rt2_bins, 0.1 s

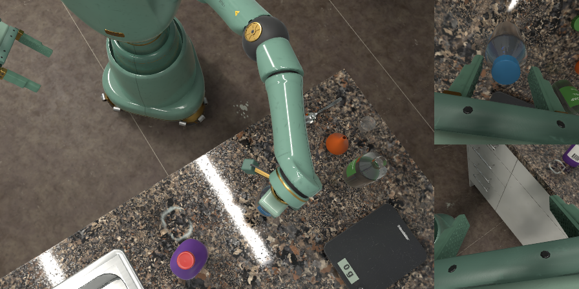R 398 -48 216, 9 79 -60, 88 22 42, 110. L 560 546 182, 0 -1 -100, -87 49 0, 62. Camera 702 436 1125, -23 -5 -97, -22 98 0

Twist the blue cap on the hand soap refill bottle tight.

0 128 128 128 128 128 128 0 128 128 128 128 128 128 112
